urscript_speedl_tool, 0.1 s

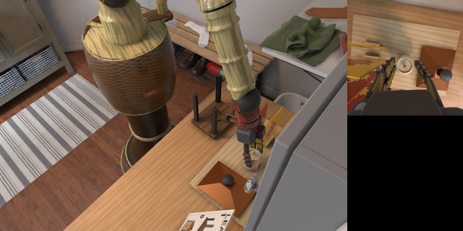R 195 866 487, 17 98 -11, -53 0 -85, 60. Camera 956, -8 78 62, 99 10 0

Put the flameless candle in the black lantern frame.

speedl(in_tool([0.000, 0.000, 0.000, 0.00, 0.00, 0.00]), a=5)
rq_move(217)
